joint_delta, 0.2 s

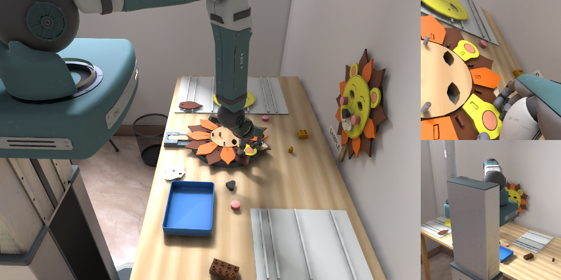R joints -43 82 96 -34 0, 423 353 24, 0 -1 -100, 73 68 0, 29, tips 16 17 107, 16 77 108, 6 44 72. Torso joints 850. Base. Camera 318 -428 695, -3 78 -62, 100 4 0

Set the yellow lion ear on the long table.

R501500500501499485t500505499i501495499m500500497 B500500500
